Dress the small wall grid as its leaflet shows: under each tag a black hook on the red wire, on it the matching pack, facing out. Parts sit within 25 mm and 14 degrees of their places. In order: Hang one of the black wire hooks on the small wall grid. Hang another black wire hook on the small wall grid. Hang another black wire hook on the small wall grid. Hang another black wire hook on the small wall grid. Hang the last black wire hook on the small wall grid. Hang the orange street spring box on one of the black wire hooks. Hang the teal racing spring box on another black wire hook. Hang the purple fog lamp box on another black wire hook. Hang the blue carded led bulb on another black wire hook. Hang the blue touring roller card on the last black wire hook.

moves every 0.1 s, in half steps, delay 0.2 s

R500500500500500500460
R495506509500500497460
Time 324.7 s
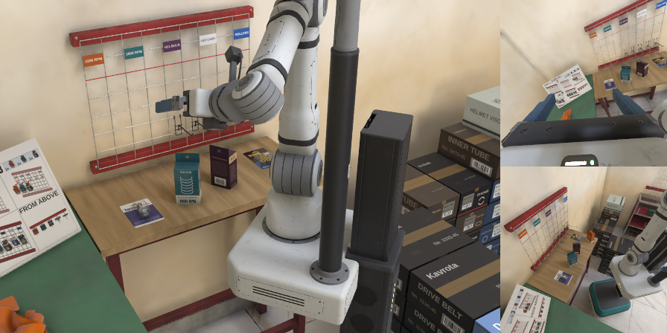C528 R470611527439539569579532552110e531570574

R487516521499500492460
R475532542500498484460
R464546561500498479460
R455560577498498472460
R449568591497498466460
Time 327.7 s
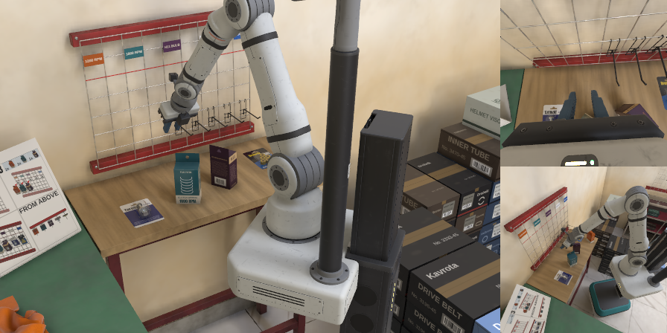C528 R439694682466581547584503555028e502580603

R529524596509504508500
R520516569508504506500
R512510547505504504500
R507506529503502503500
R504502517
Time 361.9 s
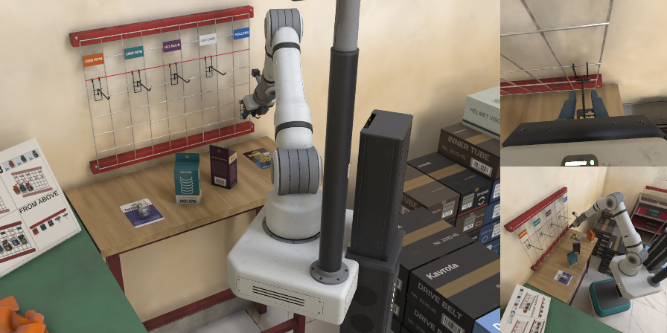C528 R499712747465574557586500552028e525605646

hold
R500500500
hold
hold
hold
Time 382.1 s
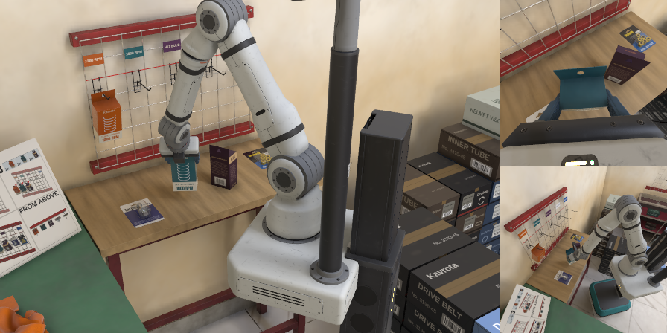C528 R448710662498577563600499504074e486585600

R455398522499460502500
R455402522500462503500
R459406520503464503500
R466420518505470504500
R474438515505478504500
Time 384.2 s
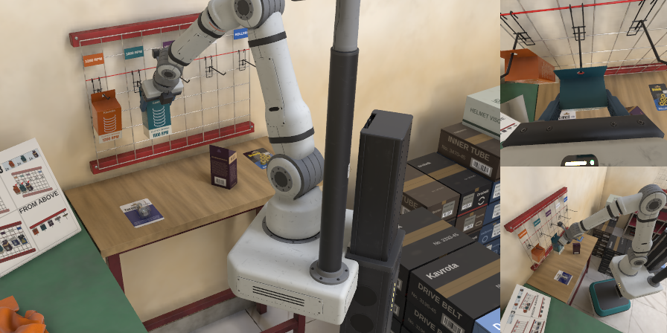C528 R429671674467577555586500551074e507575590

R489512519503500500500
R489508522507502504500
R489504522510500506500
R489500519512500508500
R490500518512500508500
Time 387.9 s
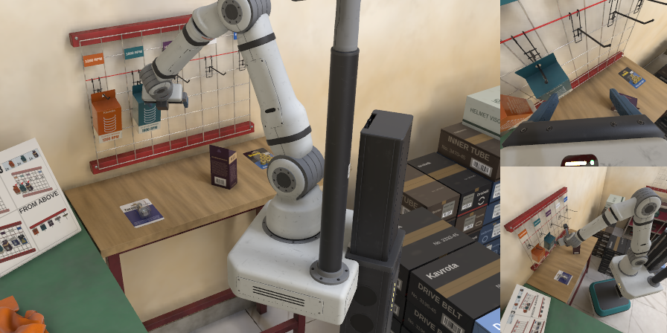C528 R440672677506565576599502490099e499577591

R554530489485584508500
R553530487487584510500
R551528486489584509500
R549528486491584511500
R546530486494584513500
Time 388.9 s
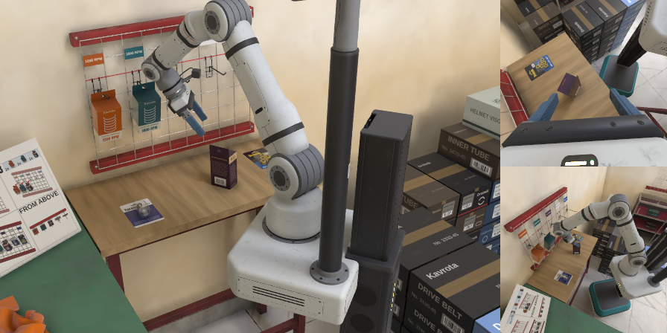C528 R466688670553585497493501400099e489590613

R531528498507582514500
R527528505508582512500
R524526512511582509500
R520528520512582508500
R516528527513582506500
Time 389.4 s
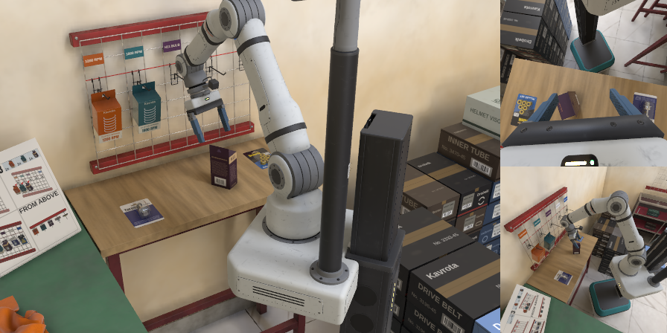C528 R475696669528591470426500433099e497590622

R514528536515582505500
R512526542516580503500
R509526545516578500500
R508524546514574499500
R505520541511562499500
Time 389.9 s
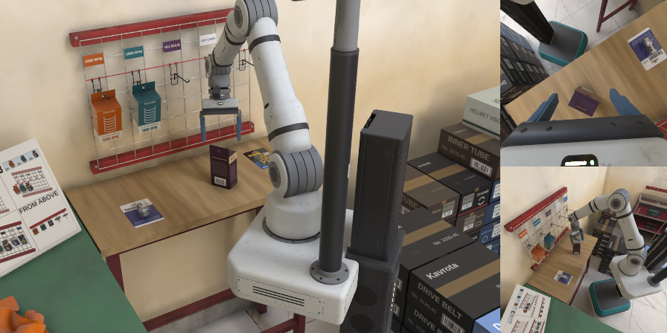C528 R478703678500596471400501502099e506591627

R504514532510546498500
R502508520505528497500
R501506511503516500500
hold
R502500501500502500500
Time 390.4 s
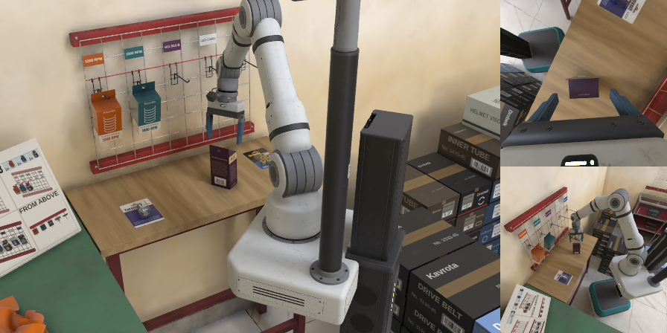C528 R479708687491598481411501545099e509592630

hold
hold
hold
R500516497
R497534495
R497552492
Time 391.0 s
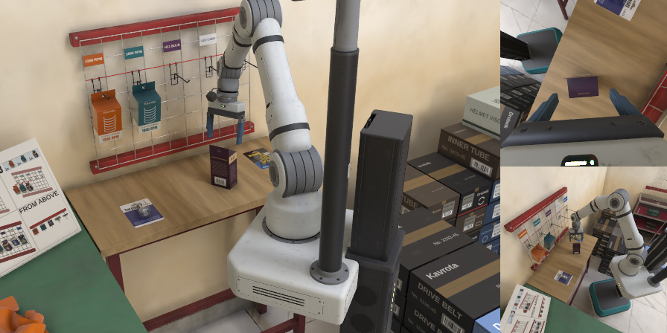C528 R479708687490598481412500547099e509593630

R495562490
R496556489
R498542493
R500520497
R500506497
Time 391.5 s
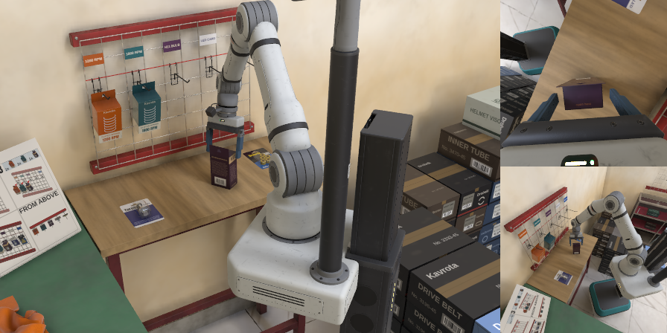C528 R478721685490598481412500547099e507598635

hold
R500500500500500500464
hold
hold
hold
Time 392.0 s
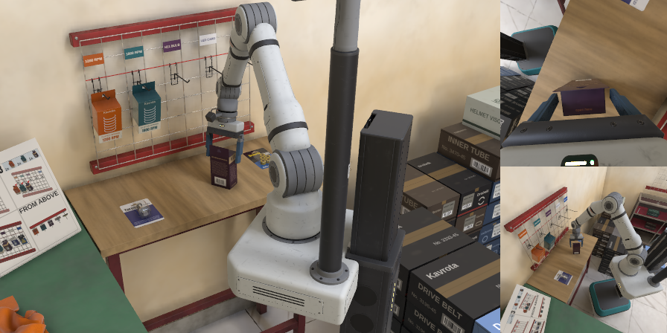C528 R478724685490598481412500547099e506599637

hold
hold
hold
hold
hold
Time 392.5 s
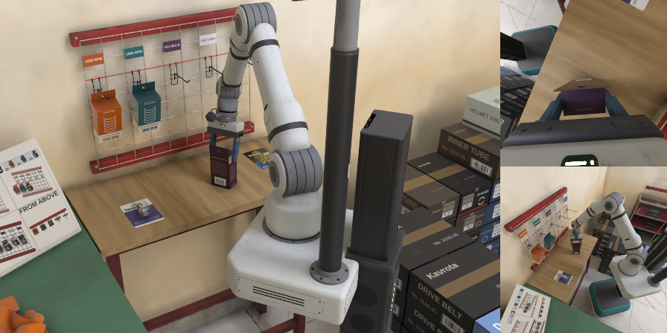C528 R478724685490598481412500547070e506599637

hold
R500480500502500501490
R498462499502502501500
R497450500501510498500
R493448502500520497500
R486448501498536499500
R482448500498552499500
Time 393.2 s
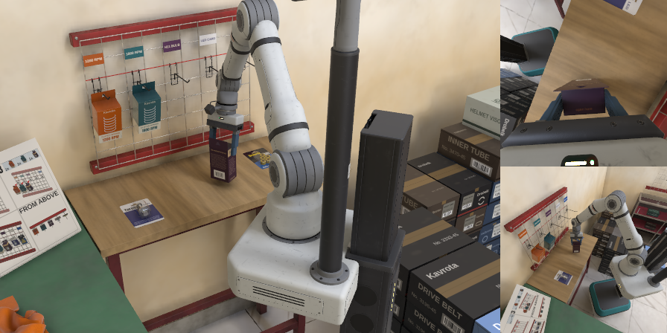C528 R478716685490598483414500551070e507595633

R479446500497562497500
R476446500497566497500
R475448502498568499500
R476446503498570499500
R477446502497568500500
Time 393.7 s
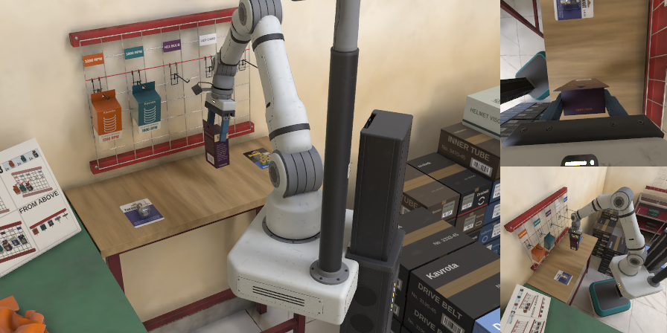C528 R472702685484598488451503587070e509589625

R477446502497568500500
R476446503497568500500
R476446503497568500500
R479446503497568500500
R479446503497568500500
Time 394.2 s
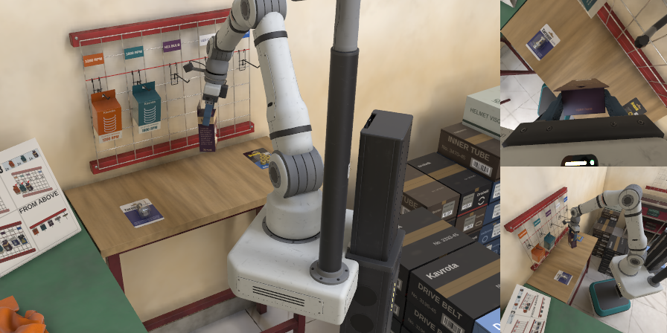C528 R466688686479598497512505599070e510583616

R477446502499566502500
R479448503499564502500
R483456501499554502500
R489468501499542502500
R490478502499526502500
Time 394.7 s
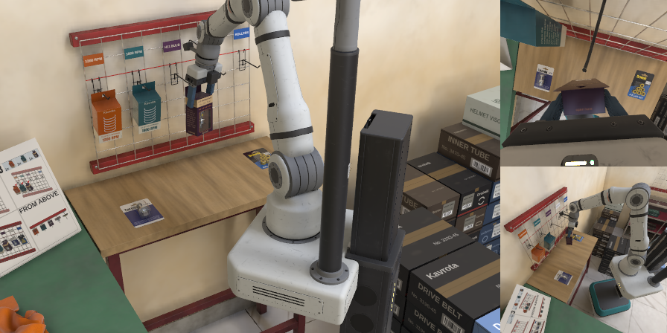C528 R461674686480598508566508575070e511579607

R494488500499514502500
R497496500500508500500
R500498500
hold
hold
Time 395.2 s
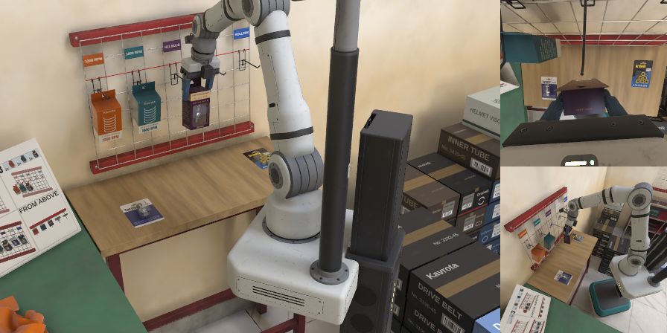C528 R459670686481597511579508561070e511578604

hold
R495498506502502501500
R490498512503502503500
R487498518
R489500519502500501500
R489506519
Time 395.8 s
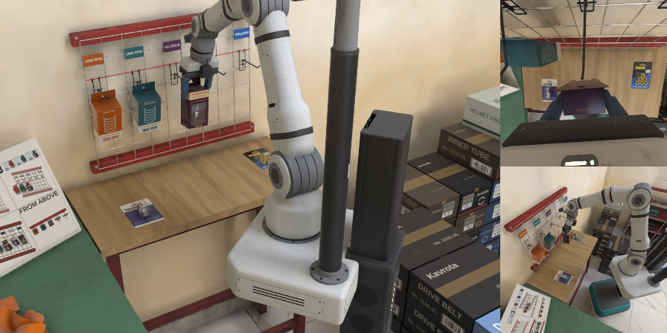C528 R457669688480597513579508561070e511578605

R490512518
R489512519
R487512521502500501500
R484510525509502508500
R480506533518502513500
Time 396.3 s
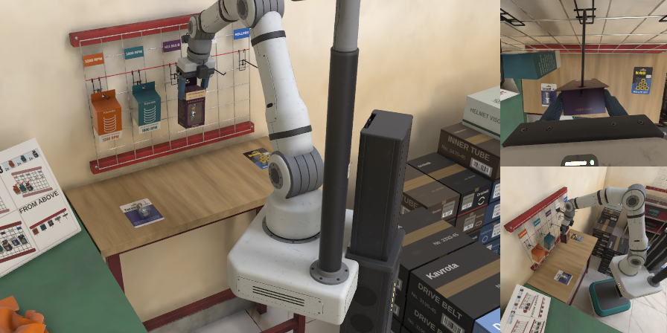C528 R454672693480597513579509561070e508581610

R477504536524502518500
R476504540527502521500
R481504534521504515500
R489502522513502509500
R492502512
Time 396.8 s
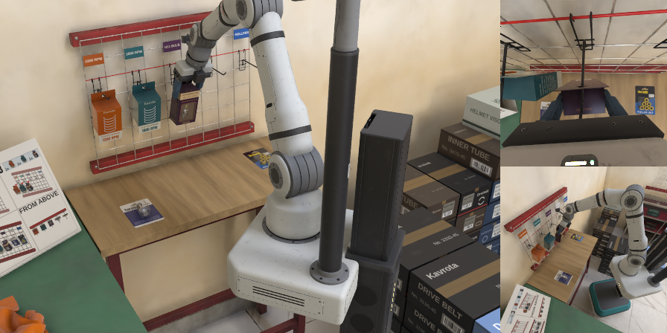C528 R448674702467589530579509561070e508581611

R495502509
hold
hold
hold
hold
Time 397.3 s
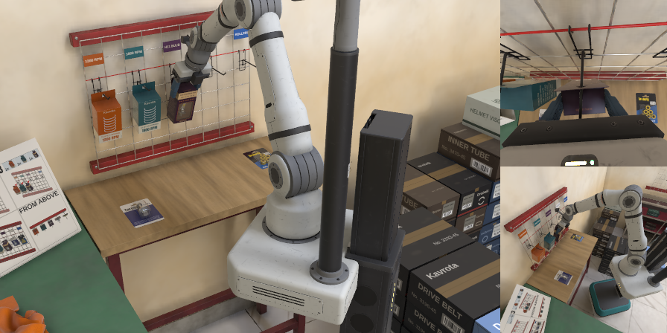C528 R447674705465587534579508561070e507582613

hold
R500500500500500500526
hold
hold
hold
hold
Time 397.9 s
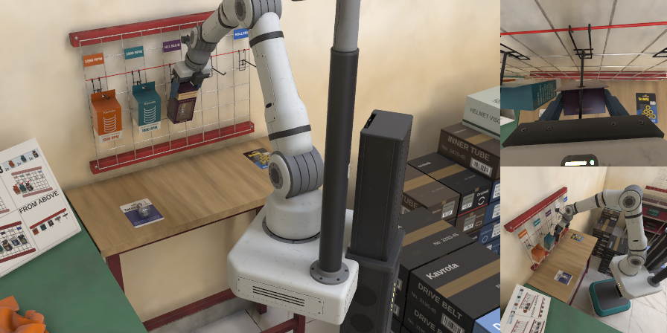C528 R447674705465587534579508561077e507582613

hold
hold
hold
hold
hold
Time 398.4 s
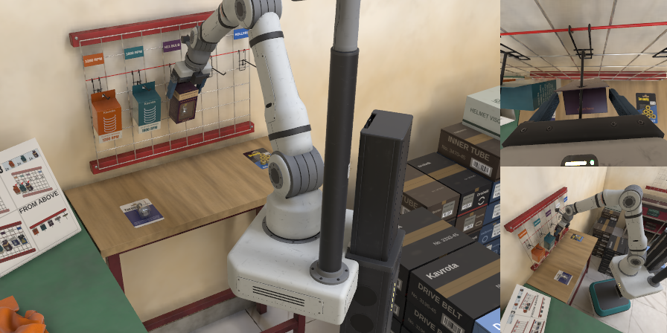C528 R447674705465587534579508561096e507582613

R506482492
R515462486
R522442477
R525438471502500501472
R517456467500500503500
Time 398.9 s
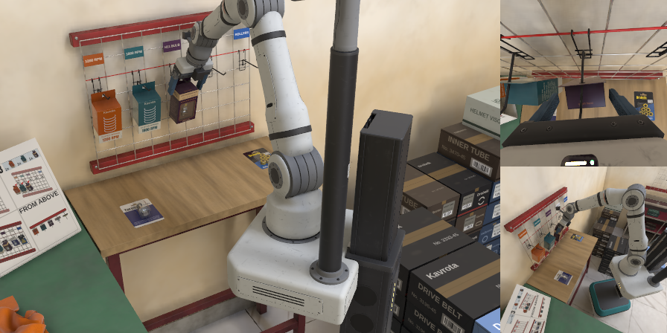C528 R449669703465587534579508561096e509581610

R504488461499498504500
R486524451499496507500
R474552435501496511500
R465570420501496514500
R460582411502498513500
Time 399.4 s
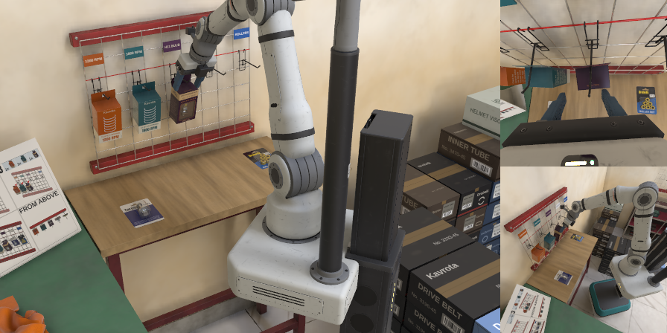C528 R450666692460585533578512562068e514576600

R462584415502500510500
R463580421
R468570433500502500500
R470564443500504497500
R470560448500504494500
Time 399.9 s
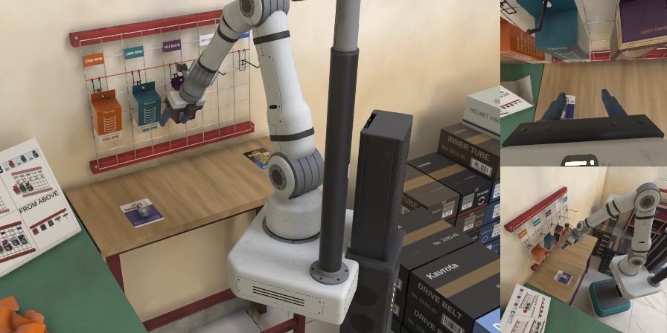C528 R440687671453581534576517563068e510576597

R469560450499504492500
R467562453496504489500
R467564456495506488500
R467560459493506486500
R468558460493506484500e440526509
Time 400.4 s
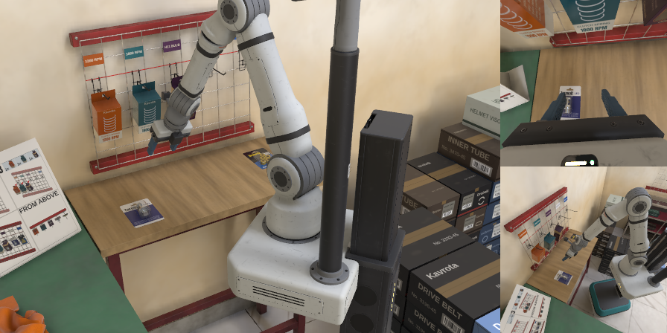C528 R432703657461585535580512559068e499579599

R467558461492506482500e445538503
R463570450487506478500
R456572444482506474500
R458570451481506479500
R472550465485504487500
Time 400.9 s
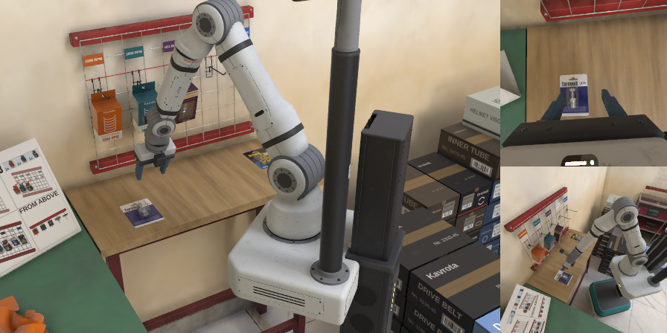C528 R423719647476592531584504554068e483587601

R487528478491502492500
R493514489495502496500
R495506496
hold
hold
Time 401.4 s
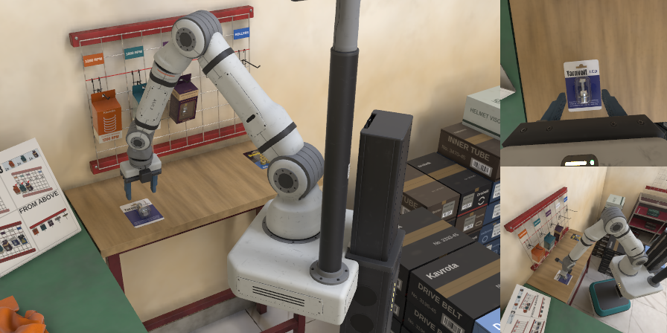C528 R417729640487597522586500551068e471596603

hold
R500500500
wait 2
R497516503
R495534506
R492548509
R491552511
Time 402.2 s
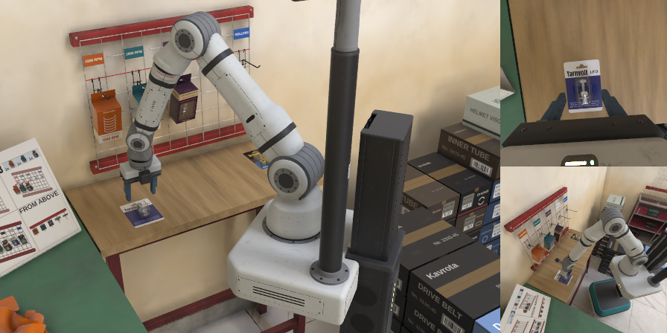C528 R417732640486597522586500552068e470597603

R492548509500498500500
R494538508
R496522505500500500500
hold
hold
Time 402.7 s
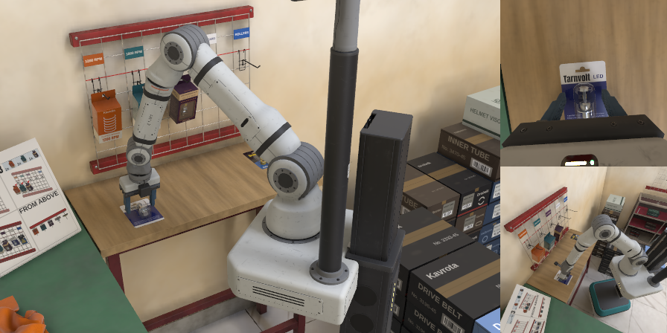C528 R415744643487597522585500552068e463606608

R500498500500500500464
hold
hold
hold
hold
hold
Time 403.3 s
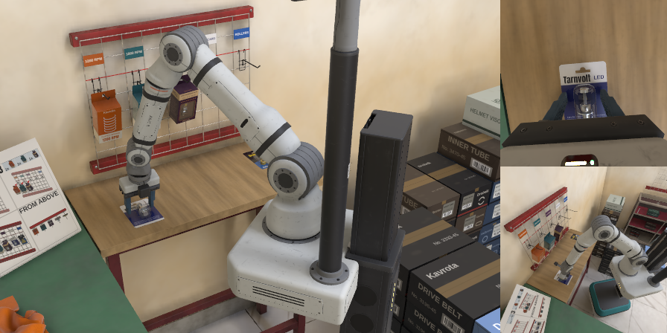C528 R414744643487597522585500552058e462606608

hold
hold
hold
R500500500500500500490
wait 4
R502480501
R503460503
R513448509502498504500
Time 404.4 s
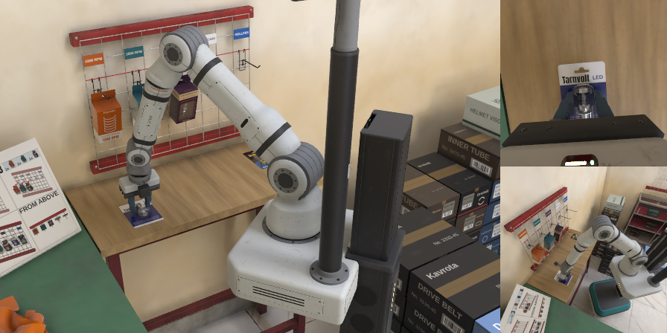C528 R414744643487597522585500552039e462606608

R524446518502496510500
R535452527502496513500
R542460534503494515500
R546464539503494518500
R558454552512492526500
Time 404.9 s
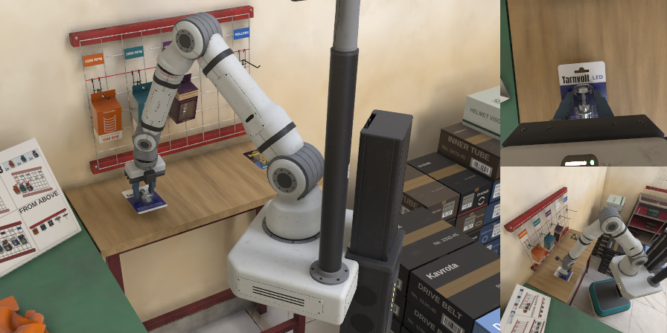C528 R419732646481595523584504554039e472597607

R573440565523492535500
R582430573536492538500
R586426578547492537500
R587428580554496533500
R587428580556502530500
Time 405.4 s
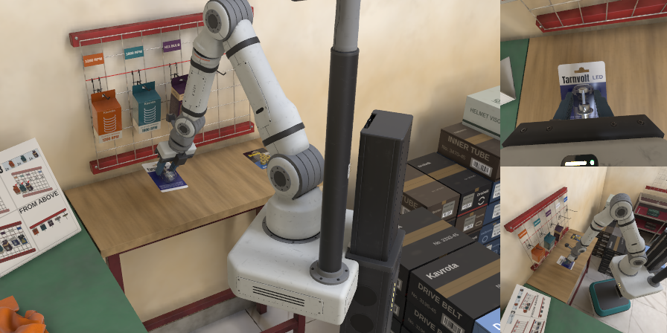C528 R436718661455582535577516562039e491587611

R590426579556508527500
R591424578556514524500
R593426576554518523500
R593426576551520523500
R589428574547516525500
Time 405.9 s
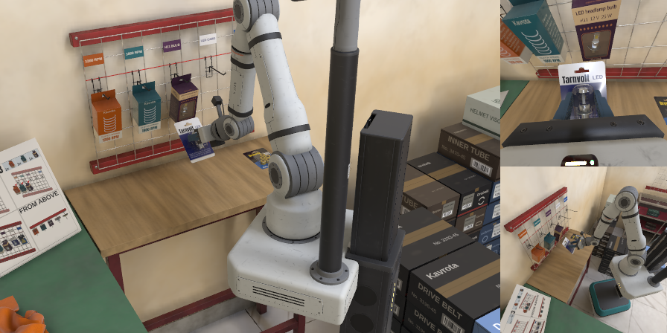C528 R460698682439541568576504565039e507585618

R585434567543512524500
R569446554536506520500
R550460540525502516500
R530474526517500511500
R517484514510500506500
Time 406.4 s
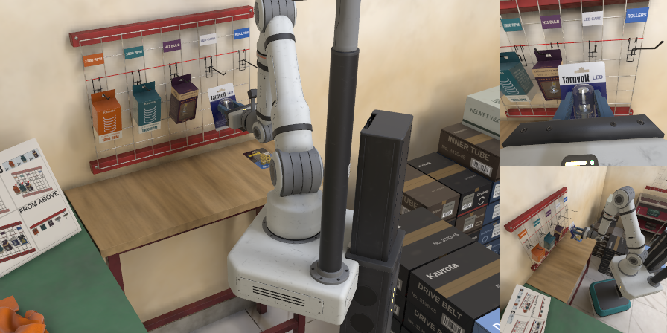C528 R483680700445498583583496555039e519591630

R508494506
hold
R499498502
hold
R500500500
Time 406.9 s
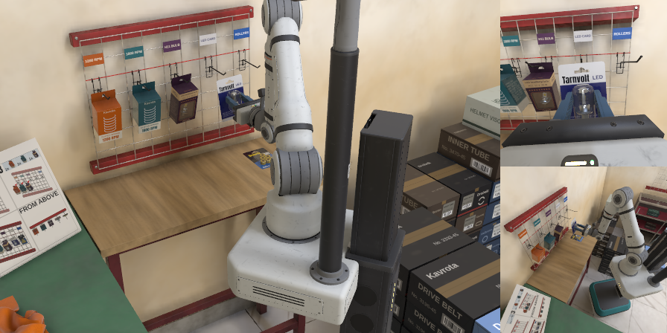C528 R487676704445488583584495555039e523593634

hold
hold
hold
R496484505
R492472509
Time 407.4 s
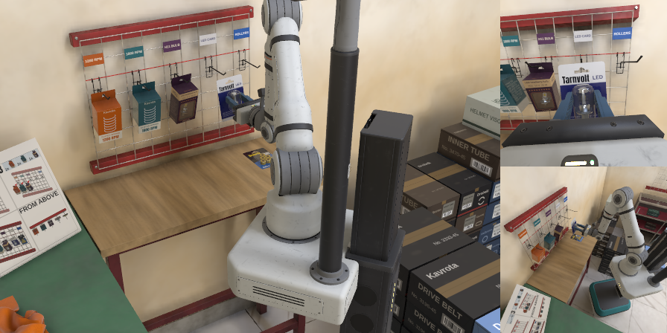C528 R487676704445488583584496555039e522593634

R490474512498500499500
R488484514
R489492517
R489498519
R489504519
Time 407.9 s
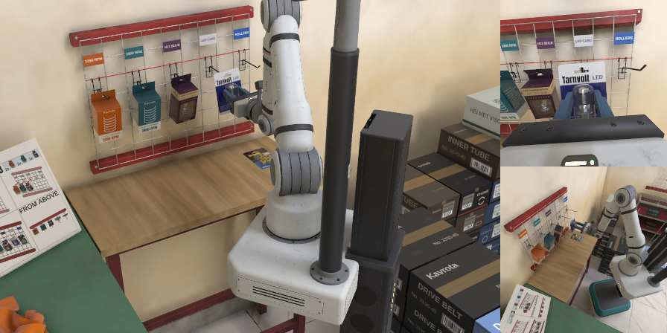C528 R485671707445489583584495555039e522590630

R489510519
R489514519
R487514521501500498500
R486510522507498504500
R486504525515498510500
